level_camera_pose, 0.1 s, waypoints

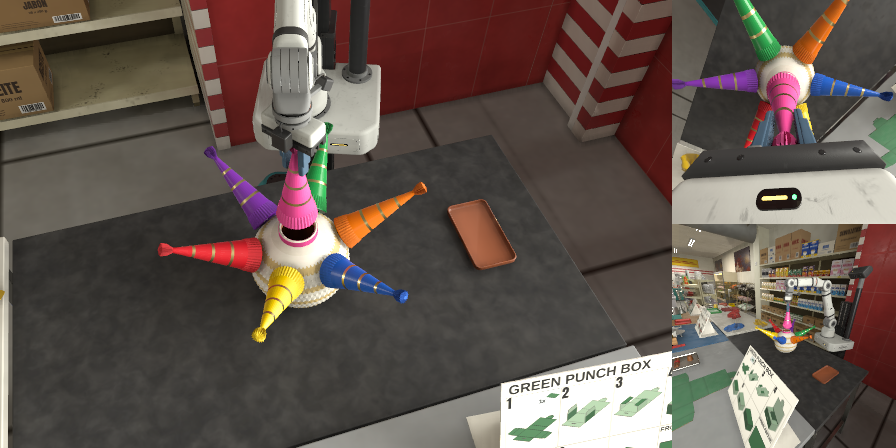R -66 889 822, 0 100 0, 83 0 -56, 27. Base. Camera 1290, 1 79 61, 100 -1 0
R483722455500600500583500444027 B500500500

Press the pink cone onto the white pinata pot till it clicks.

R483723455499600499583500444000
